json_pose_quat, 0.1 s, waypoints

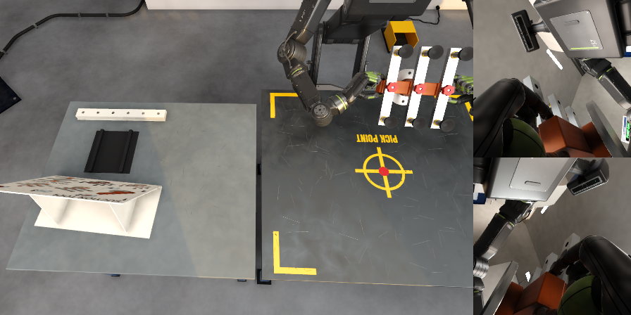R 422 -60 239, -3 100 -6, -69 3 73, 22, tips 15 18 125, 18 66 125, 6 45 62, -10 43 56, -22 42 51. L 431 141 238, -6 -100 -5, 69 -1 -72, 23, tips 13 -18 124, 15 -66 125, 6 -45 63, -11 -42 56, -22 -41 51. Base. Camera 1074 -501 965, -45 -4 -89, -4 100 -3
{"right": {"position": [0.422, -0.060, 0.239], "rotation": [0.245, -0.278, 0.674, 0.639], "gripper": 0.022, "thumb": [0.015, 0.018, 0.125], "index": [0.018, 0.066, 0.125], "middle": [0.006, 0.045, 0.062], "ring": [-0.010, 0.043, 0.056], "little": [-0.022, 0.042, 0.051]}, "left": {"position": [0.431, 0.141, 0.238], "rotation": [0.236, 0.290, 0.663, -0.649], "gripper": 0.023, "thumb": [0.013, -0.018, 0.124], "index": [0.015, -0.066, 0.125], "middle": [0.006, -0.045, 0.063], "ring": [-0.011, -0.042, 0.056], "little": [-0.022, -0.041, 0.051]}, "base": [0.000, 0.000, 0.000]}

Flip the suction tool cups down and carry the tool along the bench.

{"right": {"position": [0.424, -0.061, 0.244], "rotation": [0.246, -0.253, 0.671, 0.652], "gripper": 0.007, "thumb": [0.016, 0.058, 0.111], "index": [0.020, 0.036, 0.112], "middle": [0.006, 0.045, 0.063], "ring": [-0.011, 0.042, 0.056]}, "left": {"position": [0.434, 0.140, 0.243], "rotation": [0.242, 0.262, 0.661, -0.660], "gripper": 0.008, "thumb": [0.014, -0.058, 0.110], "index": [0.020, -0.036, 0.112], "ring": [-0.011, -0.043, 0.056], "little": [-0.021, -0.041, 0.051]}, "base": [0.000, 0.001, 0.000]}
